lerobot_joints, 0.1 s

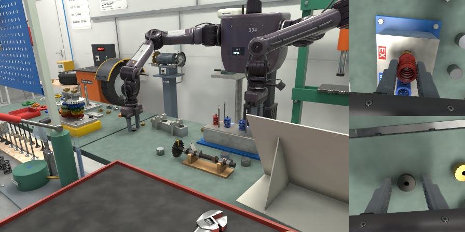R joints 92 63 -124 79 -58 7 18, 470 -456 877, 0 0 -100, -100 0 0, 45. L joints 109 41 -119 127 -69 2 83, 361 147 997, 0 0 -100, 100 -1 0, 26. Torso joints 815. Base. Camera 1321 496 1360, -74 -59 -32, -61 79 -5
{"right_j1.pos": 92.0, "right_j2.pos": 63.2, "right_j3.pos": -124.0, "right_j4.pos": 79.1, "right_j5.pos": -58.1, "right_j6.pos": 6.8, "right_j7.pos": 17.8, "right_grip.pos": 41, "left_j1.pos": 109.2, "left_j2.pos": 40.9, "left_j3.pos": -118.8, "left_j4.pos": 127.2, "left_j5.pos": -68.7, "left_j6.pos": 2.0, "left_j7.pos": 82.7, "left_grip.pos": 24, "t1.pos": 814.5, "forward.pos": 0.0, "left.pos": 0.0, "turn_left.pos": 0.0}

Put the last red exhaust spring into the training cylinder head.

{"right_j1.pos": 92.0, "right_j2.pos": 63.2, "right_j3.pos": -124.0, "right_j4.pos": 79.2, "right_j5.pos": -58.1, "right_j6.pos": 6.8, "right_j7.pos": 17.8, "right_grip.pos": 41, "left_j1.pos": 109.2, "left_j2.pos": 41.3, "left_j3.pos": -119.0, "left_j4.pos": 127.2, "left_j5.pos": -68.7, "left_j6.pos": 1.9, "left_j7.pos": 82.4, "left_grip.pos": 1, "t1.pos": 814.5, "forward.pos": 0.1, "left.pos": 0.1, "turn_left.pos": 0.0}
